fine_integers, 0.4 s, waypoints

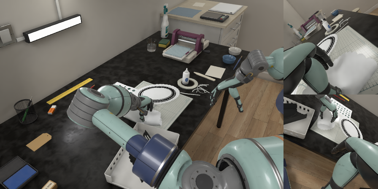R 451 -64 180, -22 -9 -97, 75 62 -23, 96, tips 15 -12 123, 21 106 124, 4 107 125, -13 107 122. L 641 224 28, 17 -13 -98, -74 63 -22, 54, tips 15 -9 125, 21 -79 125, 4 -78 125, -13 -79 122. Camera -210 395 773, 80 -14 -59, -18 -98 -1
45050,-6393,18020,-12802,-26837,2695,9600,1526,-1195,12292,2103,10604,12409,394,10654,12526,-1271,10679,12168,64146,22376,2834,-12723,27439,-2951,5421,1486,-921,12464,2100,-7857,12527,433,-7828,12536,-1275,-7888,12153

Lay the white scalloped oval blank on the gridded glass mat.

45185,-6370,17939,-12796,-26823,2711,9600,1492,-1220,12299,2102,10643,12378,385,10700,12547,-1286,10710,12176,64120,22397,1776,-12683,27482,-2977,4733,1531,-1656,12439,2095,-7894,12544,437,-7848,12540,-1272,-7903,12153
